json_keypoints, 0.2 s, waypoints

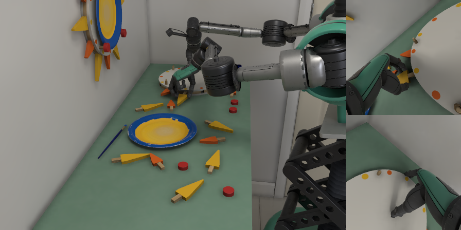R 672 -265 35, -6 17 -98, 29 -94 -18, 96, tips 16 -12 123, 24 111 122, 6 111 124, -10 40 66, -21 39 60. L 600 -30 21, -1 3 -100, -93 -37 0, 31, tips 10 -23 124, 24 -68 126, 6 -69 125, -11 -43 56, -22 -42 51. Base. Camera 18 1131 603, 42 -78 -46, -88 -47 -3
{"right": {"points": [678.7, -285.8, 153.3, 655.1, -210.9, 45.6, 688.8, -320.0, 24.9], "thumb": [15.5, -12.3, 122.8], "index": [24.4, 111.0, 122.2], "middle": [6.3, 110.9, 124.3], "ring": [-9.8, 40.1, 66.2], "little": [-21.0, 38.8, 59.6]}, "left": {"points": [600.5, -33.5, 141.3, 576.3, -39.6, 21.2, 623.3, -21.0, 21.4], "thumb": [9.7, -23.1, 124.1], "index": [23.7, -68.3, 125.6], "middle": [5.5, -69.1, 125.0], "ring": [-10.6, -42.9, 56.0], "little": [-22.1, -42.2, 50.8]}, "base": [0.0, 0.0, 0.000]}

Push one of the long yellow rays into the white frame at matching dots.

{"right": {"points": [678.6, -279.9, 152.1, 654.7, -205.7, 45.0, 688.0, -310.6, 23.6], "thumb": [15.5, -12.7, 123.5], "index": [22.4, 93.5, 127.2], "middle": [6.3, 96.4, 126.2], "ring": [-9.9, 40.2, 65.4], "little": [-21.1, 39.3, 59.2]}, "left": {"points": [600.3, -37.9, 140.8, 582.9, -42.4, 20.8, 616.4, -29.3, 20.9], "thumb": [23.7, -56.1, 113.1], "index": [21.9, -54.3, 121.8], "middle": [5.4, -51.0, 117.2], "ring": [-10.8, -43.2, 55.9], "little": [-21.4, -41.7, 50.8]}, "base": [0.0, 0.2, 0.001]}
